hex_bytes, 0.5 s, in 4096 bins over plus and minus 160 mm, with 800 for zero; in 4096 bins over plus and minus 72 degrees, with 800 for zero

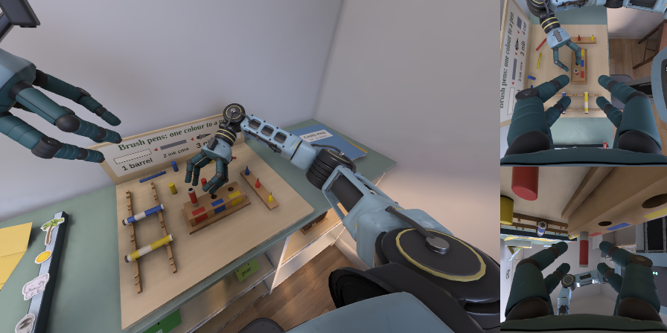R -135 353 322, -41 51 -75, 88 2 -47, 43, tips 19 -30 131, 19 30 131, -19 29 131, -19 -29 131. L -217 133 217, 49 82 29, 51 0 -86, 39, tips 19 28 131, 19 -28 131, -19 -28 131, -19 28 131. Base. Camera 469, 0 67 75, 100 0 0

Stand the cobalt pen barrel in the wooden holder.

6DE5EA7B382A8DF3989C1800800800800800800800800800800800800800800800800800800A5D800800800800800800800800800800800800800800800
